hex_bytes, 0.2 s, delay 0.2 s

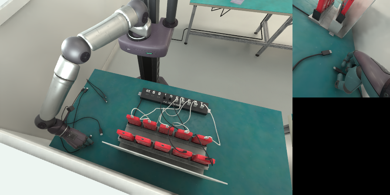R -363 750 127, 7 100 -3, 85 -8 -52, 12, tips 17 28 106, 18 66 108, 6 43 74, -10 41 64, -21 38 58. Base. Camera 754, -5 89 45, 100 6 0

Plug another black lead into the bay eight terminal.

8067F77F3800800800E358008008008008008008008008008007F28077FD80F80B800800800
